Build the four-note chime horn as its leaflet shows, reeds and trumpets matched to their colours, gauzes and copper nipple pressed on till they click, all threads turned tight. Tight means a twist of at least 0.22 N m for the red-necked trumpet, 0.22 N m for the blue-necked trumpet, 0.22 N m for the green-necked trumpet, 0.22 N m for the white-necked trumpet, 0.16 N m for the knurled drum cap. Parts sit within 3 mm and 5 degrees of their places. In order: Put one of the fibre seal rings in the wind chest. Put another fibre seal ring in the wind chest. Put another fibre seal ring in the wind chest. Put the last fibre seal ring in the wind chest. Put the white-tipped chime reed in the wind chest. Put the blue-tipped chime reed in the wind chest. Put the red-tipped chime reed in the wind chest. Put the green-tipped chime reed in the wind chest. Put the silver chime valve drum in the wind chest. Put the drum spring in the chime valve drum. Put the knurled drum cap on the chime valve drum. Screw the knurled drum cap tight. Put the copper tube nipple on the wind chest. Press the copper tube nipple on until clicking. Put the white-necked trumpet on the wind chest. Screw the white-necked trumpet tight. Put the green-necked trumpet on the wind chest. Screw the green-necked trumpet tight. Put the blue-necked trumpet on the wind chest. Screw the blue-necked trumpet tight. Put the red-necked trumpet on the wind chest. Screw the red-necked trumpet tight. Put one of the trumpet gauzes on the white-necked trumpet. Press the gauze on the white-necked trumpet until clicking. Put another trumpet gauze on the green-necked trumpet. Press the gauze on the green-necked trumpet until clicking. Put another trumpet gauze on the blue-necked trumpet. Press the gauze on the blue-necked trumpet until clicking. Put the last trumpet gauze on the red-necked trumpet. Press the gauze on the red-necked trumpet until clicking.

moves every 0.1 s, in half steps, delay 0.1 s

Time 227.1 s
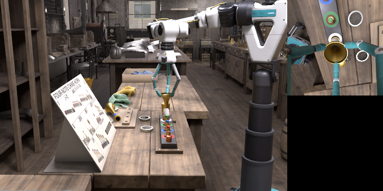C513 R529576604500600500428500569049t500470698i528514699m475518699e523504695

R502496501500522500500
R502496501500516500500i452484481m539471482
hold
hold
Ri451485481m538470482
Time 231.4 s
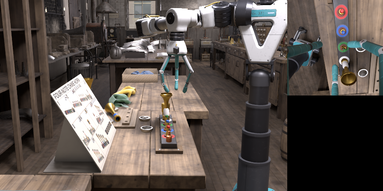C513 R537564572500600500421500561066t500460699i534519699m465520700e508500658

R433460526500510500500t500498500i502502500
R410458537500514500500m499501500
R393458542500516500500
R386462545500518500500
R384464543499518502500
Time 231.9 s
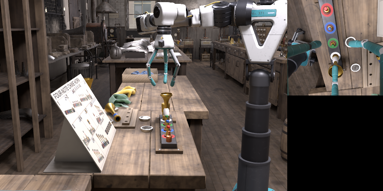C513 R522557578500600500425500567072t500458699i536521700m464521700e508496668

R383468545500518503500
R383470545500518503500
R383472545502520501500
R383472545500520500500
R382474547500518500500
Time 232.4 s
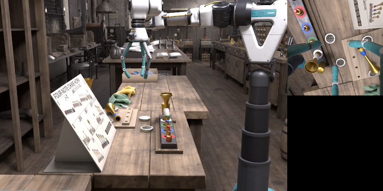C513 R495551587500600500436500577072t500458699i537521700m464521700e509492677

R382476547500518503500e502488511
R382478547500518503500
R383480545500518503500
R383484545500518503500
R382486547500518503500
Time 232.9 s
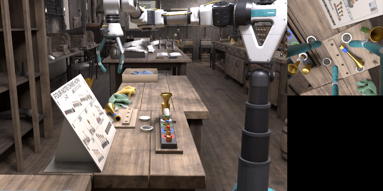C513 R468546597501600500447500585072t500458699i537521700m464521700e509490678

R382488547500520503500
R385496546500518503500
R393506542500518503500
R418520533500512503500
R448528522500508503500
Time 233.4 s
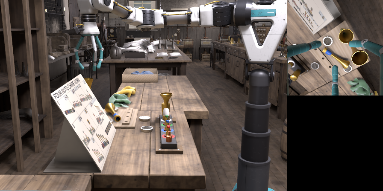C513 R441545607501600500460500592072t500458699i537521700m464521700e508490669

R478524511
R494510505
hold
hold
hold
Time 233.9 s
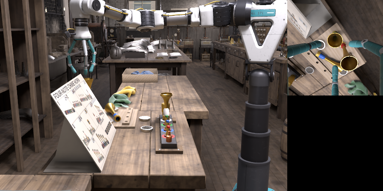C513 R433549610500600500463500593072t500458699i537521700m464521700e507491665

hold
hold
R504516501e499502492
R503536500e500506493
R503564500
R503582500
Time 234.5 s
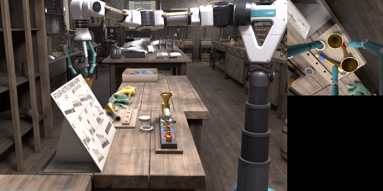C513 R433552609500600500463499593072t500458699i537521700m464521700e507492665

R504594501
R504592501
R506578502
R506558502
R506534502
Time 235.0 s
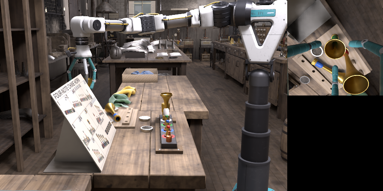C513 R433572609500600501463499593072t500458699i537521700m463521700e508497665

hold
hold
hold
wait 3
R504494501
hold
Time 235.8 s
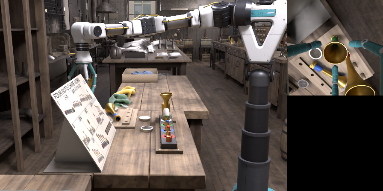C513 R433576609500600500463500593072t500458699i537521700m463521700e508499665

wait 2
Rt500503500i498498500m503498500
Rt500505500i496497500m504497500
Rt500505500i496497500m504497500
Rt500505500i496498500m505497500
Rt500505500i495498500m505498500
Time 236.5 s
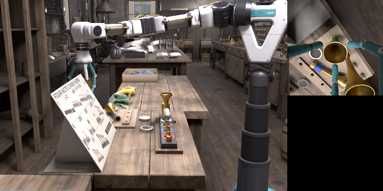C513 R433576609500600500463500593063t500462699i533519700m467519700e508499665

Rt500505500i495498500m505498500
Rt500505500i496497500m505497500
Rt500501500i496497500m501499500
Rt500504499i494496498m507496498
Rt500513497i484491495m517490495
Rt500521494i475486491m526485491
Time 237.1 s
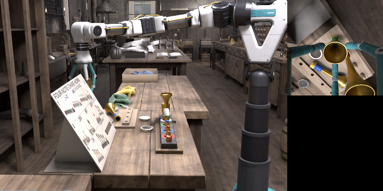C513 R433576609500600500463500593052t500468699i528516699m472516700e508499665

Rt500522494i474485491m527485491
hold
Rt500519495i474483492
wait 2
R504472501
R504444501
R504408501
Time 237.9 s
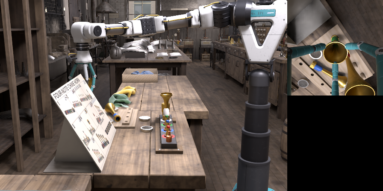C513 R433576609500600501463499593050t500469699i527517699m473516699e508499665

R509388501500494500500
R527394497500464500500e497468505
R548416490500426500500e498472520
R566442485500396500500e501482533
R572460484501382498500e504486532
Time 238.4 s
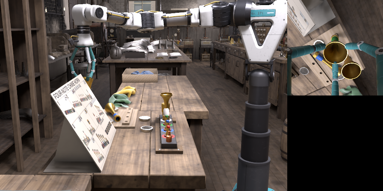C513 R436556608499600500446500584050t500469699i527516699m474516699e508492669

R575472484501378498500
R573480483501378498500
R576484482501378498500
R574484481500378497500
R574486481500376497500
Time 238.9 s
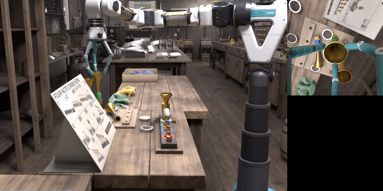C513 R452550605499600500400499508050t500469699i527516699m474516699e509490677

R573486483498376499500
R575488484500376500500
R575490484500376500500
R574490481501376498500
R573492480501376498500
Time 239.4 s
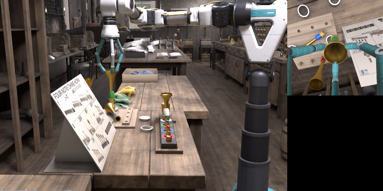C513 R468548601499600500435499424050t500469699i527516699m474516699e510489682

R573492483501378498500
R575494484501378498500
R575494484498378499500e500492507
R573494483498376499500
R573494483500376500500
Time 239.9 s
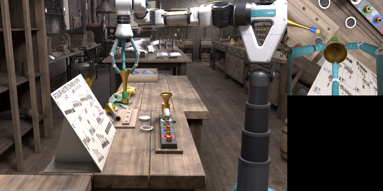C513 R483547597500600500523500403050t500469699i527516699m474516699e510489684

R574496481500376500500
R574498481501376498500
R574498481501376498500
R573500483501376498500
R573500483500378500500
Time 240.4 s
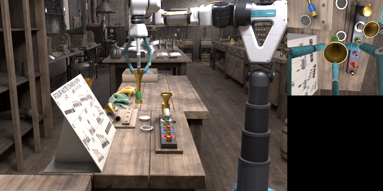C513 R499547592501600500593500462050t500469699i527516699m474516699e510489682

R573502483500378500500
R573504483500376500500e497502490
R573506483501376498500i474483491e496502488
R576508482501376498500
R576514482498378499500
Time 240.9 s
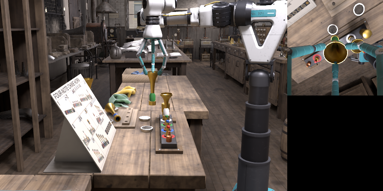C513 R514549589500600501585499553050t500469699i527516699m474516699e509490678

R571520482498382499500
R558530487498404499500
R543536491500432500500
R522528496500462500500
R512514501
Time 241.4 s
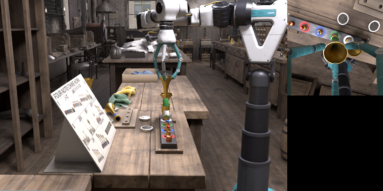C513 R528554585500600501521499598050t500469699i527516699m474516699e508493673

hold
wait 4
R503498500
hold
hold
hold
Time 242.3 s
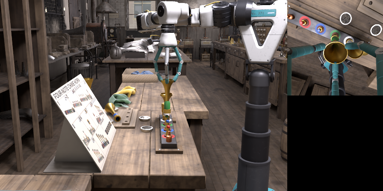C513 R529557585500600501514499599050t500469699i527516699m474516699e509494673

R503500502
R503506502500500503500
R503518502
R504528501
R504534501
R503532500
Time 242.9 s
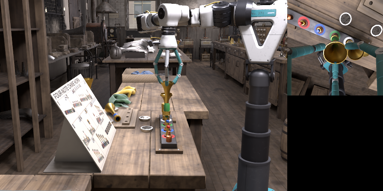C513 R529560585499600501514499599050t500469699i527516699m474516699e509495673

R502522501
hold
hold
R504496501
hold
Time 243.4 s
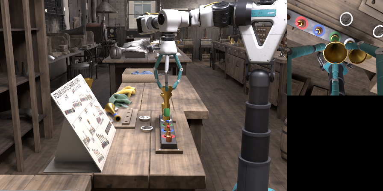C513 R529565585499600501514499599050t500469699i527516699m474516699e509496673

hold
R504498501
R504500501
R503504502
R503504502
R503506502
R504504501
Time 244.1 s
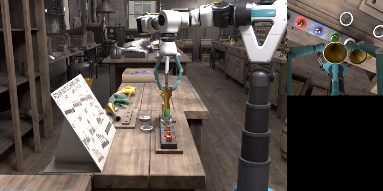C513 R529566585499600501514499599050t500469699i527516699m474516699e509497674

R504504501
R504504501
R504504501
R504504501
hold
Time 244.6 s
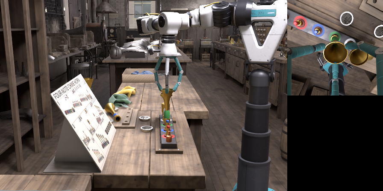C513 R529567585499600501514499599050t500469699i527516699m474516699e509497674

hold
hold
R502500501
R502504501500508500500
R502504501500548500500
R503502500500594500500e499492504
